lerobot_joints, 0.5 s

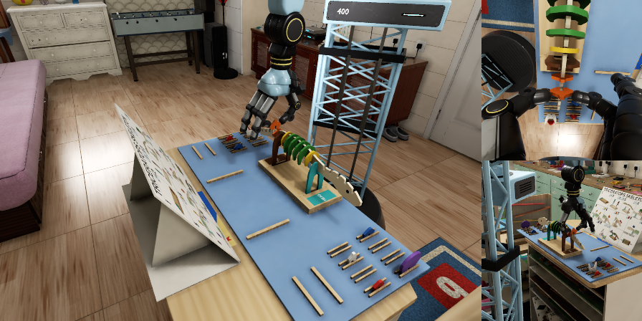R joints 20 48 0 132 10 -3 3, 486 -153 935, 4 -2 -100, 84 -55 4, 34, tips 0 -30 158, 30 96 176, 0 27 160, -30 95 176. Torso joints 728. Base. Camera 1263 129 1348, -74 -38 -56, -46 89 -1
{"j1.pos": 20.2, "j2.pos": 47.6, "j3.pos": 0.5, "j4.pos": 132.5, "j5.pos": 10.5, "j6.pos": -2.7, "j7.pos": 2.7, "grip.pos": 22, "thumb_x.pos": 0.0, "thumb_y.pos": -29.8, "thumb_z.pos": 158.0, "index_x.pos": 30.3, "index_y.pos": 95.7, "index_z.pos": 175.6, "middle_x.pos": 0.0, "middle_y.pos": 27.1, "middle_z.pos": 160.3, "ring_x.pos": -30.3, "ring_y.pos": 94.8, "ring_z.pos": 176.5, "t1.pos": 727.6, "forward.pos": 0.0, "left.pos": 0.0, "turn_left.pos": 0.0}

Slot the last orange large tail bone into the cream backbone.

{"j1.pos": 20.6, "j2.pos": 50.4, "j3.pos": 0.9, "j4.pos": 131.5, "j5.pos": 10.3, "j6.pos": -4.5, "j7.pos": 2.7, "grip.pos": 12, "thumb_x.pos": 0.0, "thumb_y.pos": -25.0, "thumb_z.pos": 155.9, "index_x.pos": 30.3, "index_y.pos": 95.7, "index_z.pos": 175.4, "middle_x.pos": 0.0, "middle_y.pos": 19.2, "middle_z.pos": 157.6, "ring_x.pos": -30.3, "ring_y.pos": 94.4, "ring_z.pos": 176.6, "t1.pos": 727.6, "forward.pos": 0.0, "left.pos": 0.0, "turn_left.pos": 0.0}
